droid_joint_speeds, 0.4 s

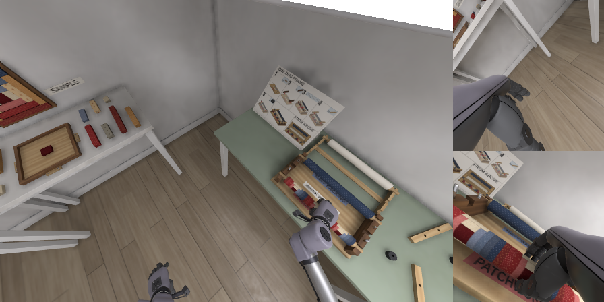R joints -39 12 121 -45 -65 83, 259 -430 868, 17 -26 -95, 48 -82 30, 34, tips 15 21 124, 23 70 125, 5 70 125, -12 43 56, -28 40 50. L joints -57 17 129 163 58 -134, 84 265 753, -25 5 -97, -87 -45 20, 96, tips 15 12 123, 26 -105 124, 5 -106 125, -16 -106 122, -40 -102 103. Torso joints 503. Base. Camera 224 -10 1597, 47 -7 -88, -16 -99 0

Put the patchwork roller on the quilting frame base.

[0.00, 0.00, 0.00, 0.00, 0.00, 0.00, 0.62, -0.007, -0.058, 0.013, 0.003, 0.030, 0.005, 0.000, 0.028, 0.008, 0.000, 0.000, 0.000, 0.000, 0.000, 0.000, 0.00, 0.00, 0.00, 0.00, 0.00, 0.00, 0.00, 0.000, 0.000, 0.000, 0.000, 0.000, 0.000, 0.000, 0.000, 0.000, 0.000, 0.000, 0.000, 0.000, 0.000, 0.000, 0.000, 0.000, 0.000, 0.000]
